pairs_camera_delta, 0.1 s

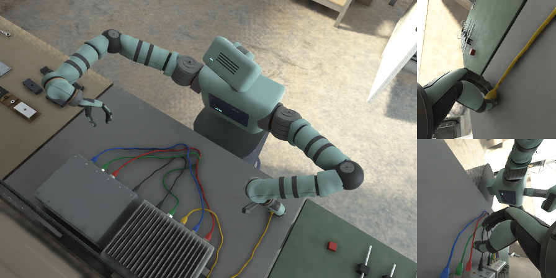R -409 -64 1166, 14 86 48, 90 -31 29, 34, tips 13 16 105, 20 63 105, 5 62 105. L 251 275 1186, 5 29 96, -88 -44 18, 14, tips 13 -23 104, 20 -50 105, 5 -50 105. Base. Camera 1141, 9 -53 -85

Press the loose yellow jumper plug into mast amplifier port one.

R: position x=+0 y=+0 z=+0 grip=+1 thumb thumb_x=+0 thumb_y=+0 thumb_z=+0 index index_x=+0 index_y=+0 index_z=+0 | L: position x=+0 y=+0 z=+0 rotation rx=+0.0 ry=+0.0 rz=+0.0 grip=-14 thumb thumb_x=+1 thumb_y=-13 thumb_z=-4 index index_x=-1 index_y=+6 index_z=-2 middle middle_x=+0 middle_y=+6 middle_z=-3 | base forward=+0 left=+0 turn_left=+0.0
